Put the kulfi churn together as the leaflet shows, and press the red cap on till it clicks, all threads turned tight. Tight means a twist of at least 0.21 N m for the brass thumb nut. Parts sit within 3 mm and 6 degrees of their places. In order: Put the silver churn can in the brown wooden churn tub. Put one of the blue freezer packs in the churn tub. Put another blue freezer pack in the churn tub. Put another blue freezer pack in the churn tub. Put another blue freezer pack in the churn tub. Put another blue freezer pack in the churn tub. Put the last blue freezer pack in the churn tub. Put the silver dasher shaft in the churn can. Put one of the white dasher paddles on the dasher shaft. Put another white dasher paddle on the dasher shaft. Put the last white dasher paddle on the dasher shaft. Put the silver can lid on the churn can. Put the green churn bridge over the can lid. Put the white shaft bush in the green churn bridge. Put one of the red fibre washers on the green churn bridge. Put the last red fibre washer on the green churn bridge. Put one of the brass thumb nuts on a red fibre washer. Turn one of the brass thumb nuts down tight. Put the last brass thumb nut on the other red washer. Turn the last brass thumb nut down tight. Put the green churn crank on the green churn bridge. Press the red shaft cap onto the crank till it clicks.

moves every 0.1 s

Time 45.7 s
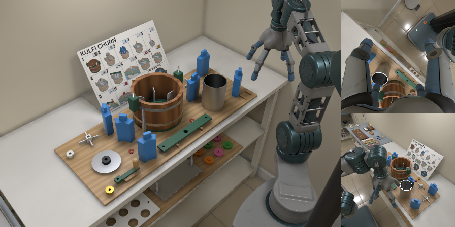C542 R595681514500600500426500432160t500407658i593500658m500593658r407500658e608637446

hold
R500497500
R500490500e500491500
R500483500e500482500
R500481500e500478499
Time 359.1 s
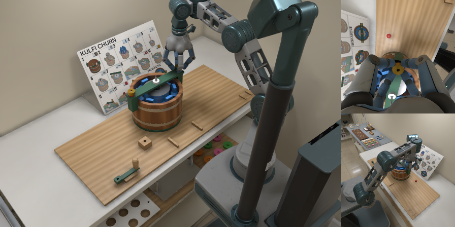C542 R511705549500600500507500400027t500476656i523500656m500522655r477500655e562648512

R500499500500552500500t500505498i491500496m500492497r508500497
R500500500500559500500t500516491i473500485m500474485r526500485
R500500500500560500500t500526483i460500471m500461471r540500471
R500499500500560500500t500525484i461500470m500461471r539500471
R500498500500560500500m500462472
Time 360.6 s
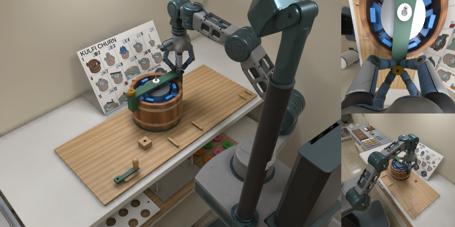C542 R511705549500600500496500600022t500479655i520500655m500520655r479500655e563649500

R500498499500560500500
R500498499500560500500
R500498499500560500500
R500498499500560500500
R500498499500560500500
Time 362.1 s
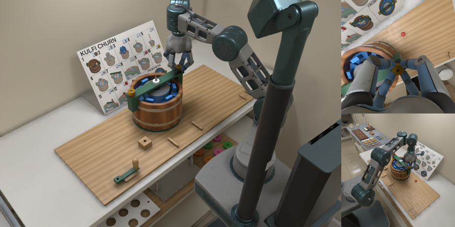C542 R511705549500600500585500447023t500479655i521500656m500521655r479500655e552649501

R500498500500478500500t500497500i503500500m500503500r497500500
R500499500500463500500t500497500i503500500m500503500r497500500
R500499500500449500500
R500500500500443500500t500499500
R500500500500442501500
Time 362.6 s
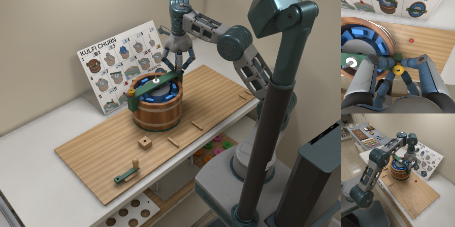C542 R511705549501600500598499518030t500475655i525500656m500524656r476500656e557648500

R500499500500441501500t500499500i503500500m500503500r497500500
R501499500500441500500
R500500500500442500500t500498501
R500499501499443501500t500497502i502500501m500503501r497500501
R500499501499446500500t500496502i502500501r497500501
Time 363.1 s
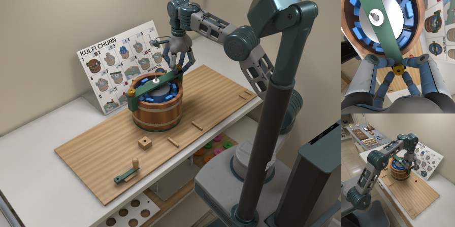C542 R511705548500600501540499592034t500474656i528500656m500527656r473500656e562648500

R500499501500449500500i502500501m500503501
R499499500500449501500i502500501m500502501r498500501e510504509
R500499500500446500500
R502500502500443500500t500499500
R500502500499442500500
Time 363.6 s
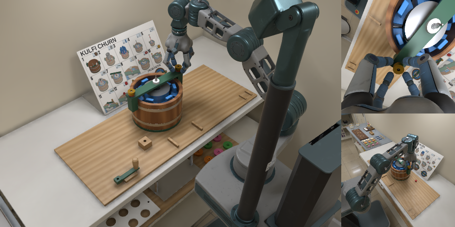C542 R511705549500600501445499584041t500470657i530500658m500530657r470500657e566650504

R499501499499442500500
R501500500499442500500
R500500500499442500500
R499501500500442500500
R501501500500442500500
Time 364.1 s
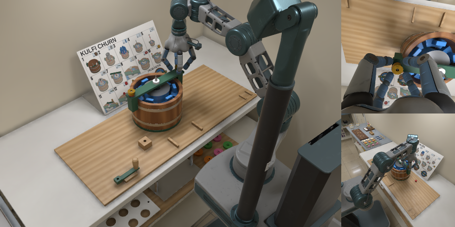C542 R511705548500600500402500480042t500469657i530500658m500530657r470500657e565649509

R501500501500442500500
R500500500500442500500
R500500500500442499500
R500500500500442499500e495499505
R499500500500441499500e498500501
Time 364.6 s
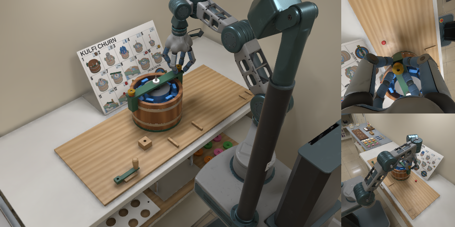C542 R511705549500600500472500404042t500469657i530500658m500530657r470500657e562649513

R500500499500441500500e500500500
R500500500500442500500e501500499
R500500500500457500500
R501500500500480500500
hold
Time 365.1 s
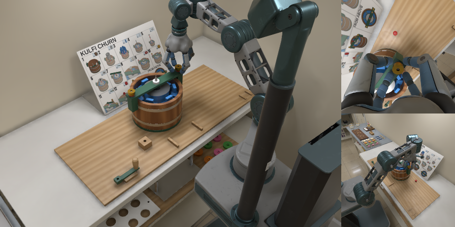C542 R511705548500600500551500414042t500469657i530500658m500530657r470500657e562649513

R500500500500500500500
hold
Rt500506500i493500500m500493500r507500500
R500500500500503500500t500511500i488500500m500488500r512500500
R500500500500507500500t500511500i489500500
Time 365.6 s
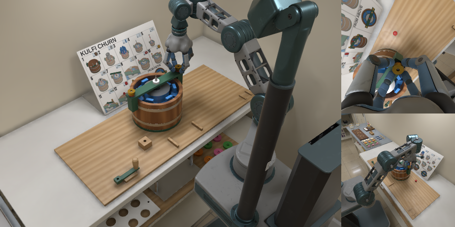C542 R511705548500600500549500413028t500476658i524500658m500523658r477500658e562649513

R500500500500514500500t500508497i486500495m500487495r513500495
R500500500500523500500t500517490i472500483m500474484r526500484
R500500500500539500500t500527482i459500468m500461470r539500470
R500499500500552500500i459500469r539500471
R500499500500558500500t500526483i459500468m500461470r540500470
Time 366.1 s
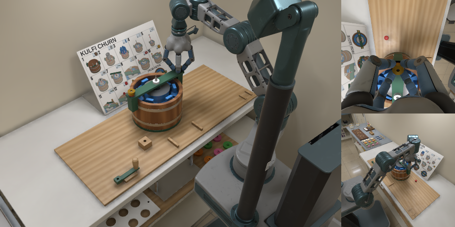C542 R511705549500600500485500401022t500479656i521500657m500520656r480500656e563649511

R500499500501558500500t500526483i459500467m500461469r540500469
R500498500501558500500i458500467
R500498500500559500500
R500498500500559501500
R500498499501558500500
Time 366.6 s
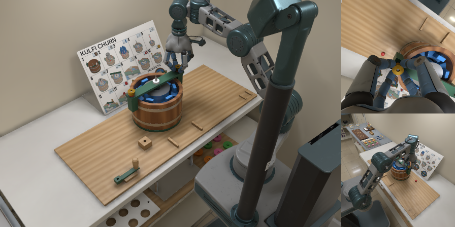C542 R511705549500600500406499467022t500479655i521500657m500520656r480500656e566648506

R500498499501558500500
R500498499500558500500
R500498499500558500500
R500498499500558500500
R500498499500558500500
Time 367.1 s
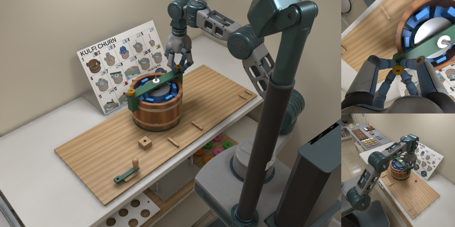C542 R511705549500600500426499568022t500479655i521500657m500520656r480500656e566648502

R500498499500558500500
R500498499500558500500
R500498499500559500500
R500499499500559500500e501496500
R500499499500558500500
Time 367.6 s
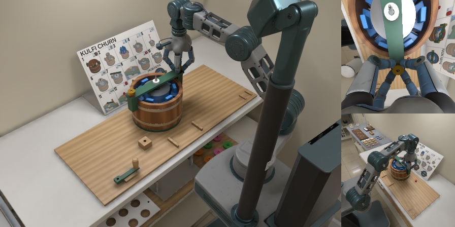C542 R511706549500600501526499597022t500479655i521500657m500520656r480500656e564649500

R500498499500558500500
R499498499500558500500e501501501
R500499499500559500500
R500498499500559501500e504499503
R499498499500559500500
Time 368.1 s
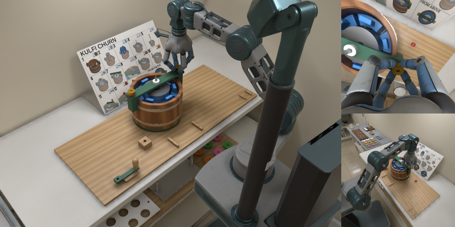C542 R511706549500600500594500534022t500479655i521500657m500520656r480500656e564648500

R500498500500556501500
R499498500500546501500
R499498499500536501500
R499499500500532500500
R499499500500529500500
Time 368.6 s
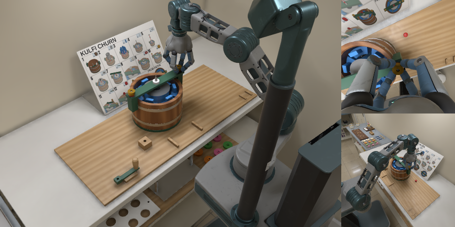C542 R511706548500600500588500453022t500478656i521500657m500520656r480500656e562650500

R499499500500518500500
R499499500500507500500t500526484i457499466m500462471r540499469
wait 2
Rt500519490i468499478m500471481r530499480
Rt500506498i490500496m500491496r510500496
Rt500499500i501500500m500501500r499500500
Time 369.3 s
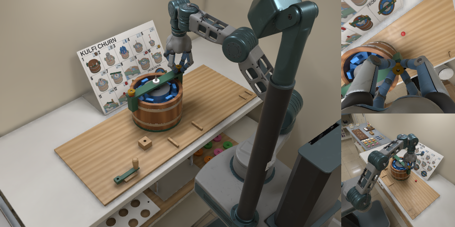C542 R511705548500600500583500445024t500478656i522500657m500521656r479500657e561649500

R500499500t500497500i503500500m500503500r497500500
Rt500495500i504500500m500504500r495500500
Ri503500499
Rt500498500
Rt500499501i504500500m500504500r496500500
Rt500498501m500504500r496500500
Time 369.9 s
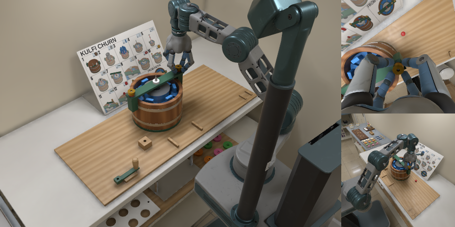C542 R511705548500600500583500444033t500473656i527500657m500526656r474500657e561649500

Ri503500501m500504501
Rt500498501i502500500m500503501
Rt500498501r498500501
Ri501500500
Rt500501500i499500500m500499500r500500501
Rt500511500i489500500m500489500r512500500
Rt500505499i493500498m500493498r508500498
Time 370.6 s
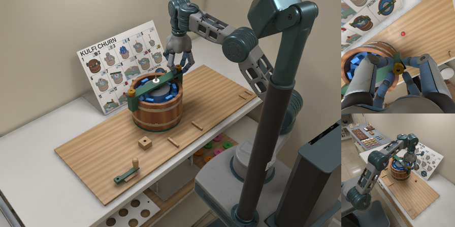C542 R511705548500600500583500444039t500471657i530500657m500529657r470500658e561649500

Rt500515494i477500490m500478490r523500489
Rt500500499i501500500m500496500r505500500
Rt500507497i489500496m500490496r511500496
Rt500518491i473500485m500474486r527500485
Rt500526485i462500474m500464475r537500474
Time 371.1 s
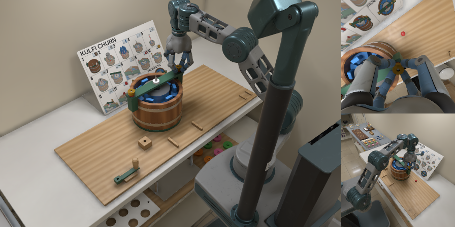C542 R511705548500600500583500444024t500477656i523500657m500521656r479500657e561649500

Rt500521489i469500481m500470481r531500480
R500499500t500523488i466500478m500467478r534500477
Rt500525486i462500474m500463474r537500473
Rt500528483i459500469m500460469r541500468
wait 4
R500498500
hold
hold
R500498500500514500500
R500498500500528500500
R500498500500533500500e488498500
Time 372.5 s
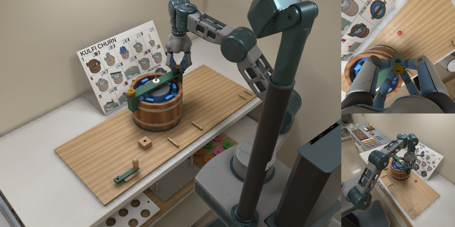C542 R511705549500600500571500429022t500479656i521500656m500520656r480500656e559649500

R500498500501533500500
R500498500501522500500
R500498500500510500500
hold
hold
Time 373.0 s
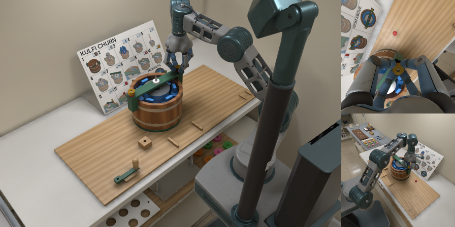C542 R511705549500600500548500412022t500479656i521500656m500520656r480500656e556650500

Rt500521489i467500479m500468479r533500478
Rt500507496i488500494m500488494r512500494
Rt500499500i501500500m500501500r499500500
Rt500497500i503500500m500503500r497500500
Rt500495500i505500500m500504500r496500500
Rt500493501i507500500m500506500r492500500
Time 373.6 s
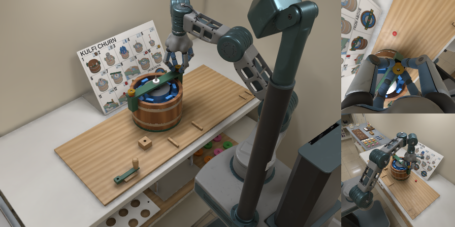C542 R511705549499600500546500411031t500475656i525500656m500525657r476500657e556649500

Rm500506500
Ri504500501m500505501
hold
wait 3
R500501499
hold
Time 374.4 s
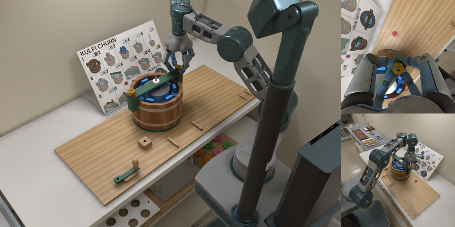C542 R511705549500600500546500411041t500470657i531500657m500530657r469500657e556649500

hold
hold
R500494501e495493501
R500486501e494483501
R499474500e496472498
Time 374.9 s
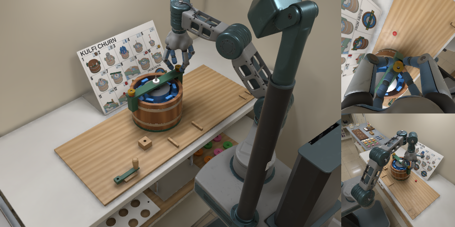C542 R511701549499600500546500411041t500470657i531500657m500530657r469500657e555647501

R500467500e496466494
R500471499e494470491
R500482499e492479489
R500492499e494488492
R500498499
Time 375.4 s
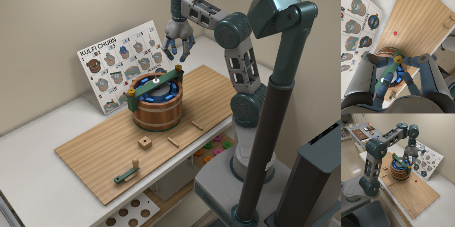C542 R511690548499600500546500411041t500470657i531500657m500530657r469500657e553635497

hold
hold
hold
R497500498500498499500
R484500488500487499500
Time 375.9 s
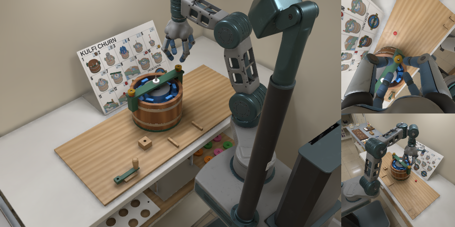C542 R510690548500600500549500413041t500470657i531500657m500530657r469500657e552634496

R461500468501467500500
R439500443501445500500
R427499416500427500500
R424499390500413499500e481497469
R437498371500406500500e485496467
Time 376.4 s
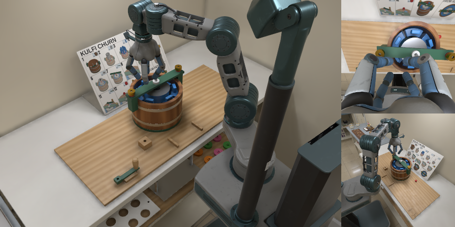C542 R476691507501600501599499516041t500470657i531500657m500530657r469500657e543633485

R459496364499406500500e488498468
R481495371498413500500e492499474
R497494392498427500500e495500479
R506493422498446500500e497501486
R507496456499469501500e499500494
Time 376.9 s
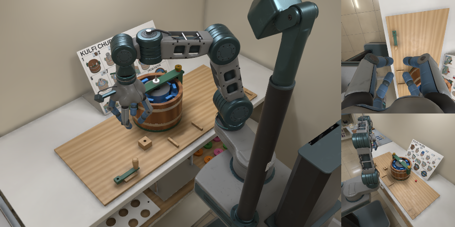C542 R470690451501600500510499600041t500470657i531500657m500530657r469500657e539632471

R503500483499488501500e501500500
Re501500502
hold
hold
hold
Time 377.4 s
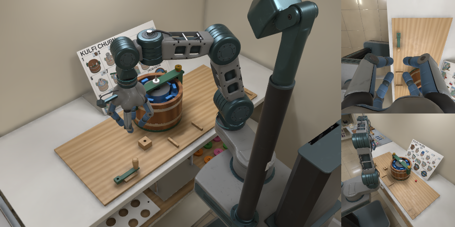C542 R470690449500600500505500600041t500470657i531500657m500530657r469500657e539632471

hold
R500503501
R500517501
R501532500
R501542500
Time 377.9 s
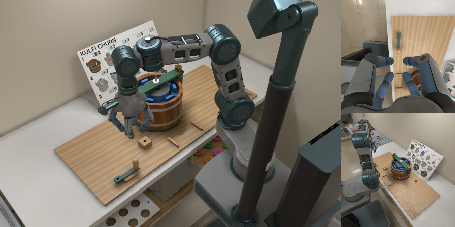C542 R470700449500600500505500600041t500470657i531500657m500530657r469500657e539632471

R500547500
R500549501
R500549501
R501545501
R501539501
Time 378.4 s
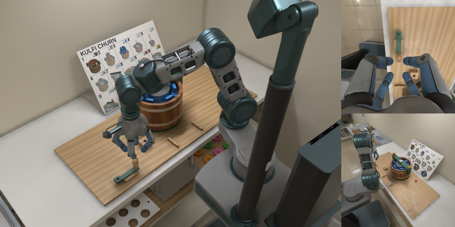C542 R470725450500600500505500600041t500470657i531500657m500530657r469500657e535634470

R500528500
R500517500
R500507500
hold
hold
